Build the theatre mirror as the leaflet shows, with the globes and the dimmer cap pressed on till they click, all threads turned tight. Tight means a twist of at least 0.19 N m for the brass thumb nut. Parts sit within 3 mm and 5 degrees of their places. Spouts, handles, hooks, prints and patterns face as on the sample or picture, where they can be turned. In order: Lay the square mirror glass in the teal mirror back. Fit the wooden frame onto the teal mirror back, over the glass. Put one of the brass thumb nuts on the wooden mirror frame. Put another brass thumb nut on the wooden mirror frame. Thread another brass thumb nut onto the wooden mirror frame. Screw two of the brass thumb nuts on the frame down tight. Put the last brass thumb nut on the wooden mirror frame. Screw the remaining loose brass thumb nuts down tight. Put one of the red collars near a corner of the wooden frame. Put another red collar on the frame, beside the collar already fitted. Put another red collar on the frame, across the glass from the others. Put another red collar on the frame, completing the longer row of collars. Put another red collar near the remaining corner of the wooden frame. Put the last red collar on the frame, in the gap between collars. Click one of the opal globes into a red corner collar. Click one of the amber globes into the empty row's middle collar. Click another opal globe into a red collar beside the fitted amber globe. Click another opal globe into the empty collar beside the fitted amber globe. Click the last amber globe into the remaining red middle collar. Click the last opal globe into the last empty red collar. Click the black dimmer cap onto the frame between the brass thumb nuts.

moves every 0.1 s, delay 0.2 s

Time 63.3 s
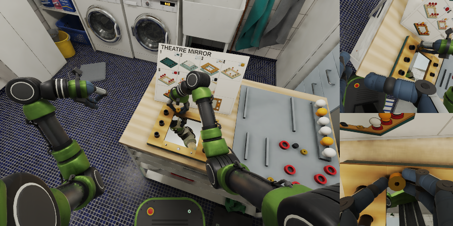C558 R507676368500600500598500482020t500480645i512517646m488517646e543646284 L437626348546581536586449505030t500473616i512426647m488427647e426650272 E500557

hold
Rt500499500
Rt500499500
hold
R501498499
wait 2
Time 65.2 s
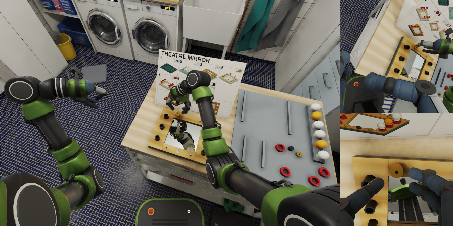C558 R508675368500600500598500482035t500473645i512525646m488525646e543647285 L437624348546581536586449505030t500473616i512426647m488427647e426650273 E500557

R500471499e500471501 L501470499e500471501
R500470499e500470502 L501470499e500471501
R500471499e500471501 L501471499e500471500
R501471499e500471501 L501471499e500471501
R501472499e500471501 L501472499e500472500
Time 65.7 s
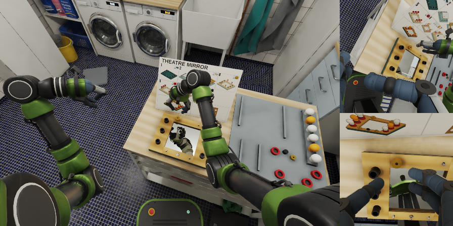C558 R507674368500600500598500482035t500473645i512525646m488525646e543645285 L437624348546581536586449505030t500473616i512426647m488427647e426649273 E500557

R501472499e500471501 L501472499e500472500
R501471499e500471501 L501471499e500472500
R501471499e500471501 L501471499e500471500
R501470499e500470501 L501470499e500471501
R501470499e500470501 L501470499e500471501
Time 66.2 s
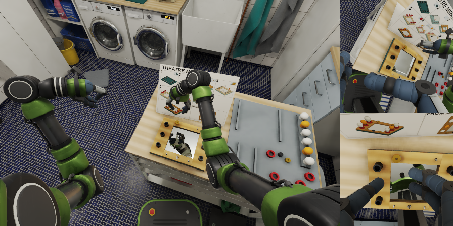C558 R508675368500600500598500482035t500473645i512525646m488525646e543646285 L437624348546581536586448505030t500473616i512426647m488427647e426649273 E500557

R501471499e500471501 L501471498e500471500
R501471499e500471501 L501471498e500471501
R500471499e500471501 L501471498e500472500
R500473499e500471501 L501473499e501472499
R500478499e500472500 L501478499e502473497
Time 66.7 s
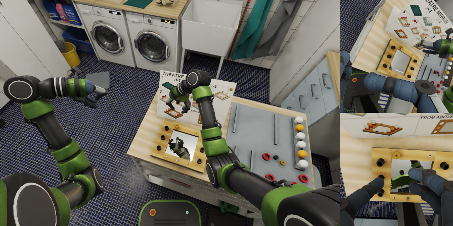C558 R508675368500600500598500482035t500473645i512525646m488525646e543646285 L437624348546581536586449505030t500473616i512426647m488427647e426649273 E500557

R501485499e500479500 L501485499e502480497
hold
hold
hold
hold
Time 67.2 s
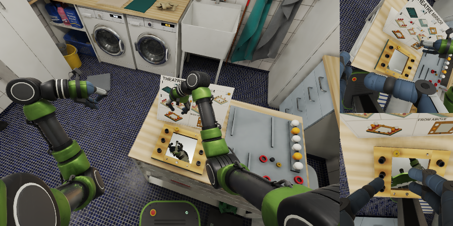C558 R508677368500600500598500482035t500473645i512525646m488525646e543646284 L437626348546581536586449505030t500473616i512426647m488427647e426650272 E500557

R509502492
R518506483
R531512471500499500500 L501498498
R541516462
R549520456 L501498498
R552521453
